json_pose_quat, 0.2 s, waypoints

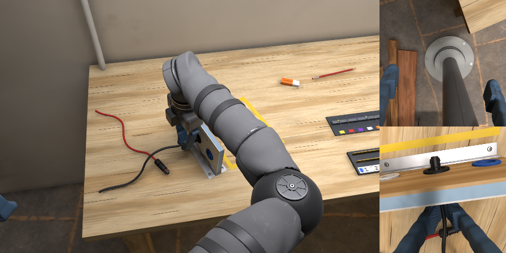R 575 -390 926, 0 0 -100, -88 -47 0, 5. L 339 -26 1138, 0 0 -100, -44 -90 0, 124. Camera 96 -380 1638, 60 -3 -80, -4 -100 0
{"right": {"position": [0.575, -0.390, 0.926], "rotation": [0.001, -0.857, 0.515, 0.001], "gripper": 0.005}, "left": {"position": [0.339, -0.026, 1.138], "rotation": [0.001, 0.974, -0.228, 0.000], "gripper": 0.124}}

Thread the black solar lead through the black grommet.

{"right": {"position": [0.578, -0.397, 0.926], "gripper": 0.000}}
